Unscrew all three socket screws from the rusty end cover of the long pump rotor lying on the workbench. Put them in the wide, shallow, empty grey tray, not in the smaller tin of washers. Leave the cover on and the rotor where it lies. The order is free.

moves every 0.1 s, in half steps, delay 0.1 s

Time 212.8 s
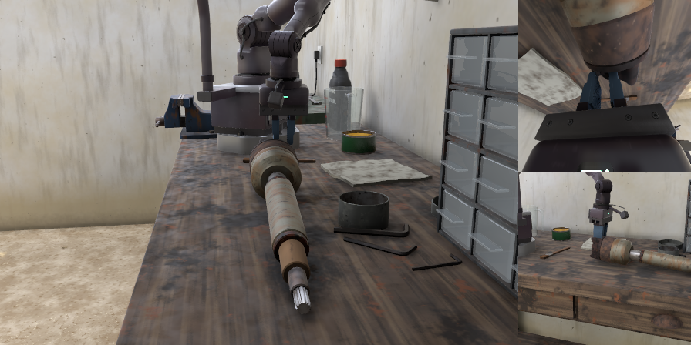C515 R510554503500600508400500500017e540465555

hold
hold
R498500500500498520483
R498502500500496544500
R498504502501494574500e589586550
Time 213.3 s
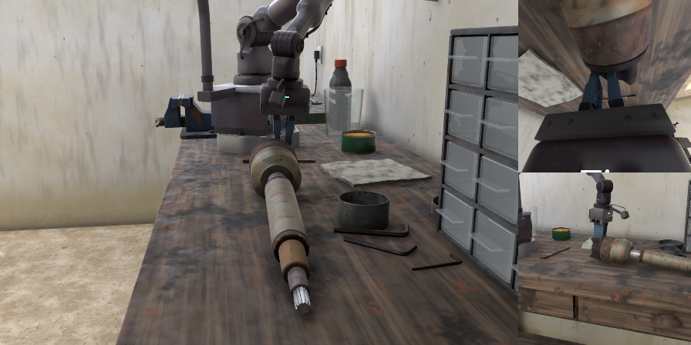C515 R510553503485598509401485499010e546469558

R498502500501492600500e600636563
R500502500502490612500e578668563
R500500500502490606500e541666548
R500500500500494564500
R498500500500498522500
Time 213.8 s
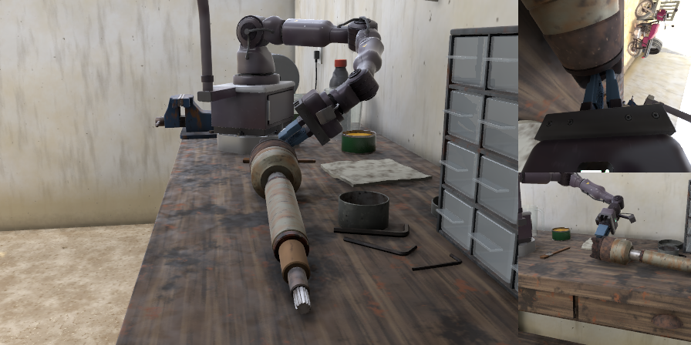C515 R510553503414551504448415493009e562505572

R498500500
hold
R500500500502500498510
R502500500502502484508
R500500500501504466500
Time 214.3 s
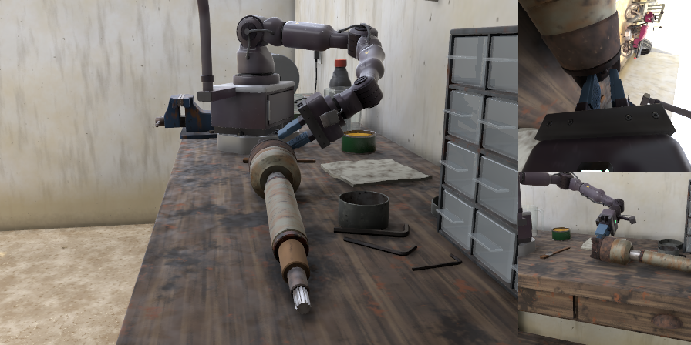C515 R510553503415552504448415493017e562506572

R500498500500504438500
R502500500500506414500e462366459
R502500500499510404500e431360446
R500500500499510406500e408376440
R500504500499506428500
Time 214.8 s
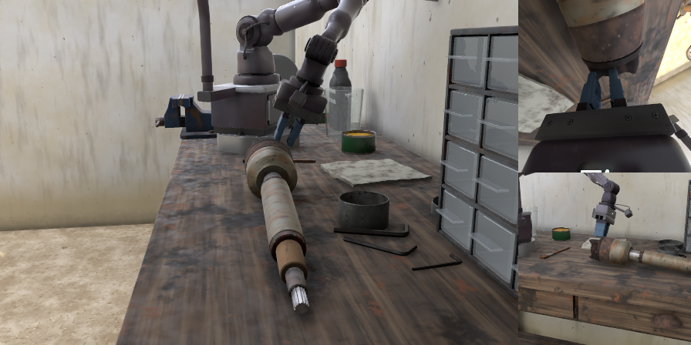C515 R510553503470595508405470498017e554477563

R500510502500502452500
R500512502502502476500
hold
R500516502502500500500
hold
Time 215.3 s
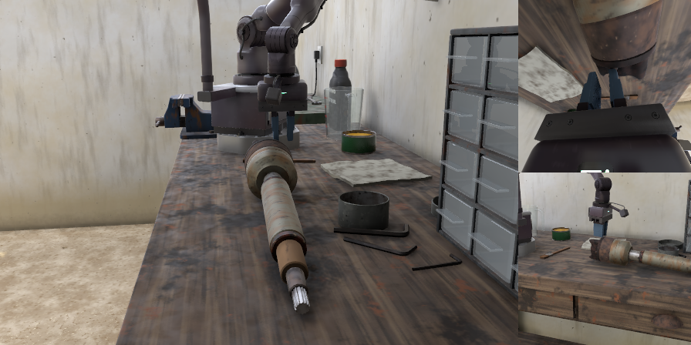C515 R510552503501600507400501501017e540463556

hold
R498516502504498522483
R498516502504496546500
R500516502503492574500e593596546
R492512501504492602500e602644559
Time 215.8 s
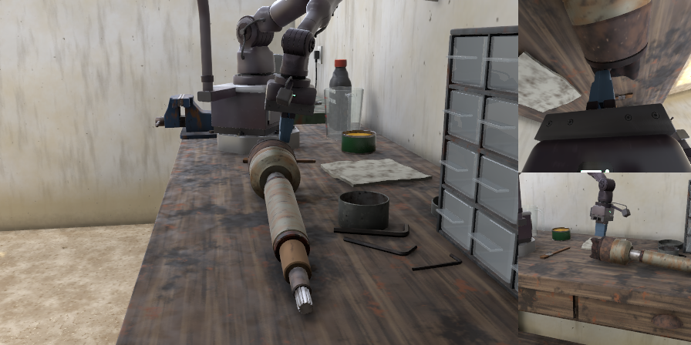C515 R510552503478597508402478499000e546468558

R498510502503490614500e580674561
R498506500502490608500e543670550
R500502500500494568500
hold
hold
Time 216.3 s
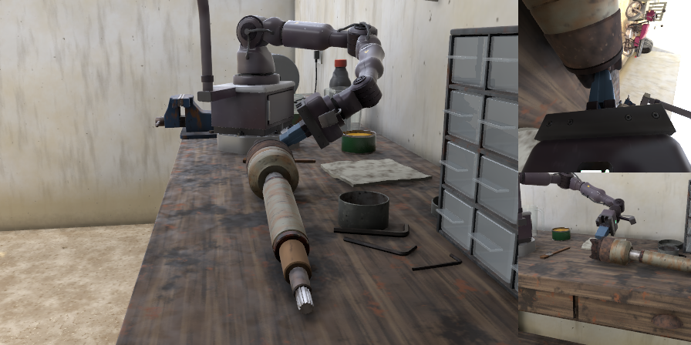C515 R510553503414550505449414493000e562505571

hold
R504498500
R510494501
R514488503499500494500
R514486505499500488500
R508490503
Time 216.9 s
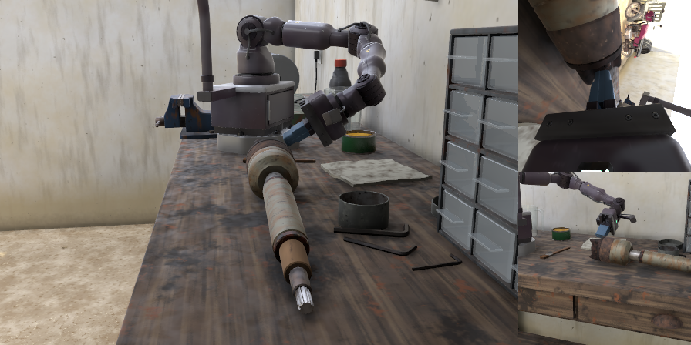C515 R512552504415553505447416493000e563502573

hold
hold
hold
R502490504500500480540
R505480510500502460540
